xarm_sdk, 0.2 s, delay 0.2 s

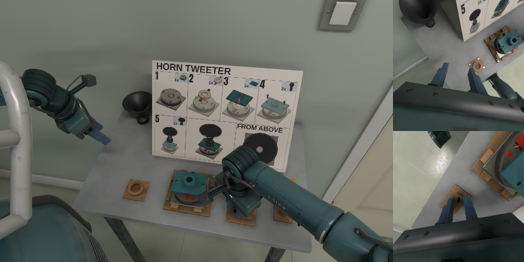R 399 -207 32, 0 -1 -100, 46 89 0, 24. L 400 179 173, 31 -20 -93, -54 -84 0, 47. Base. Camera 72 -273 709, 60 30 -74, 40 -91 -5
right.set_servo_cartesian([398.7, -206.6, 32.3, -179.7, 0.4, 152.5])
right.set_gripper_position(184)
left.set_servo_cartesian([400.1, 179.4, 173.1, -179.9, -21.8, -32.9])
left.set_gripper_position(366)
base.move(0.0, 0.0, 0.0)

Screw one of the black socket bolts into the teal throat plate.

right.set_servo_cartesian([398.7, -206.6, 32.2, -179.7, 0.5, 152.5])
right.set_gripper_position(0)
base.move(0.0, -0.1, 0.0)
